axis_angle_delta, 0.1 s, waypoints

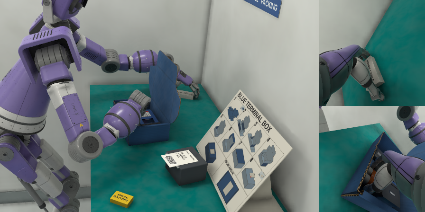R 368 -69 843, 17 2 -99, -14 99 0, 52, tips 15 12 124, 21 78 126, 4 79 125, -13 79 122. L 686 298 836, 11 18 -98, -89 46 -2, 96, tips 15 21 118, 21 -115 119, 4 -115 120, -13 -116 117. Base. Camera 159 -1407 1646, 20 87 -45, 98 -19 6

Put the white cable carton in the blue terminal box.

right position: 0.0 0.0 -0.2; rotation: 0.18 0.00 -0.98 0.8; gripper: 3.7; thumb: 0.0 0.9 -0.1; index: 0.0 -0.6 -0.1; middle: 0.0 -0.4 -0.1; ring: 0.0 -0.1 0.0
left position: 0.2 0.0 0.4; thumb: 0.0 -0.5 0.3; index: 0.0 0.6 0.3; middle: 0.0 0.6 0.3; ring: 0.0 0.6 0.3
base: 0.0 0.0 0.0
